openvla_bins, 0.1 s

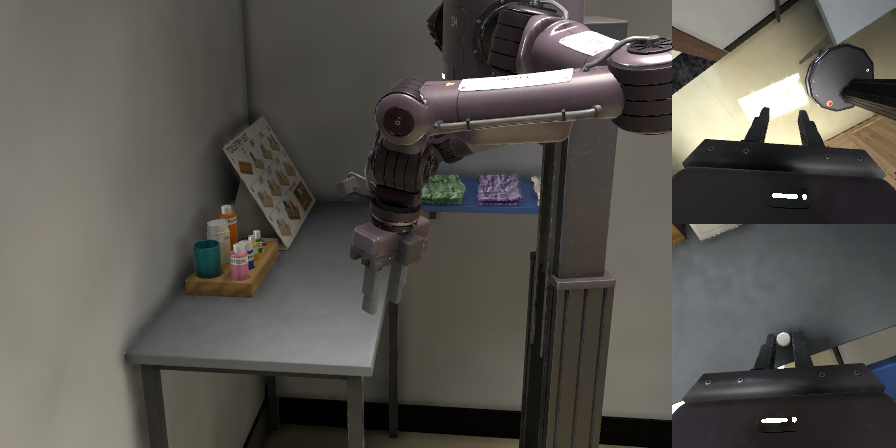R 122 3 1980, -44 76 47, 40 -30 86, 23. L 66 107 1098, -10 90 43, 71 -24 66, 41. Base. Camera 688, -2 -95 -32

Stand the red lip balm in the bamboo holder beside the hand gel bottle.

128 128 128 128 128 128 36 128 128 128 128 128 128 95 128 128 128
